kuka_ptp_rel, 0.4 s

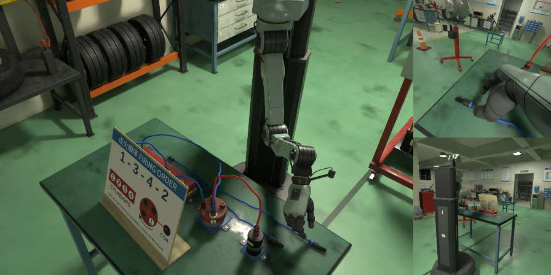R joints -33 24 99 -11 -82 51, 646 362 865, 8 40 -91, 98 -21 -1, 20, tips 20 29 149, 20 84 150, 8 52 90, -13 48 80. Torso joints 553. Base. Camera 1470 389 1920, -68 -35 -64, -45 90 -1

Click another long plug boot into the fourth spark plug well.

PTP_REL {A1 -0.19, A2 -0.18, A3 -0.70, A4 -0.12, A5 0.94, A6 0.68}
GRIP(20.3)
